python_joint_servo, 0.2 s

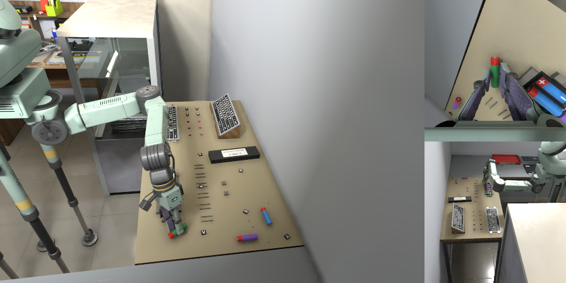R joints -18 97 84 107 93 76 55, 664 -353 829, 21 -30 -93, -52 77 -36, 17. Torso joints 561. Base. Camera 675 -835 1554, 13 77 -62, 99 -12 6
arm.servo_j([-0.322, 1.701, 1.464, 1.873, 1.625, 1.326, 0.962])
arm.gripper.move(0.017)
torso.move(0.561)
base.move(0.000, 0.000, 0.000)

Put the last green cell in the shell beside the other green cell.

arm.servo_j([-0.330, 1.732, 1.437, 1.882, 1.606, 1.347, 0.941])
arm.gripper.move(0.000)
